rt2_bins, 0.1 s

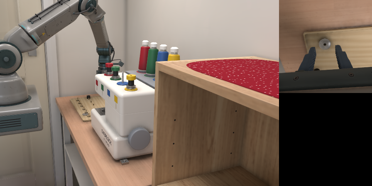R 524 306 751, 0 0 -100, 1 -100 0, 41. Camera 114 -1116 1160, 38 88 -27, 92 -39 2

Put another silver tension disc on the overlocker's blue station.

0 128 128 123 128 128 128 159
